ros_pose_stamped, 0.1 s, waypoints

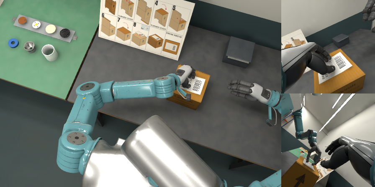R 484 -198 1036, 5 86 -50, 5 50 87, 34, tips 15 22 124, 21 71 125, 4 71 125. L 496 -31 964, 11 -38 -92, -99 4 -13, 25, tips 16 -27 124, 21 -68 125, 4 -68 125. Base. Camera 12 24 2102, 30 11 -95, 32 -95 0
right_pose: {position: {x: 0.4839, y: -0.1977, z: 1.0364}, orientation: {x: 0.033, y: 0.865, z: 0.500, w: 0.011}}
right_gripper: {position: 0.0339}
right_thumb: {thumb_x: 0.0151, thumb_y: 0.0221, thumb_z: 0.1243}
right_index: {index_x: 0.0212, index_y: 0.0711, index_z: 0.1255}
right_middle: {middle_x: 0.0042, middle_y: 0.0709, middle_z: 0.1250}
left_pose: {position: {x: 0.4957, y: -0.0315, z: 0.9641}, orientation: {x: 0.669, y: -0.715, z: 0.180, w: 0.095}}
left_gripper: {position: 0.0253}
left_thumb: {thumb_x: 0.0159, thumb_y: -0.0273, thumb_z: 0.1244}
left_index: {index_x: 0.0212, index_y: -0.0676, index_z: 0.1252}
left_middle: {middle_x: 0.0040, middle_y: -0.0676, middle_z: 0.1249}
base: {forward: 0.0000, left: 0.0000, turn_left: 0.000}

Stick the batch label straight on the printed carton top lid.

right_pose: {position: {x: 0.4842, y: -0.2011, z: 1.0398}, orientation: {x: 0.033, y: 0.864, z: 0.503, w: 0.010}}
right_gripper: {position: 0.0345}
right_thumb: {thumb_x: 0.0151, thumb_y: 0.0215, thumb_z: 0.1244}
right_index: {index_x: 0.0211, index_y: 0.0710, index_z: 0.1254}
right_middle: {middle_x: 0.0042, middle_y: 0.0710, middle_z: 0.1250}
left_pose: {position: {x: 0.4954, y: -0.0303, z: 0.9573}, orientation: {x: 0.670, y: -0.715, z: 0.177, w: 0.093}}
left_gripper: {position: 0.0302}
left_thumb: {thumb_x: 0.0121, thumb_y: -0.0224, thumb_z: 0.1252}
left_index: {index_x: 0.0211, index_y: -0.0677, index_z: 0.1252}
left_middle: {middle_x: 0.0040, middle_y: -0.0678, middle_z: 0.1250}
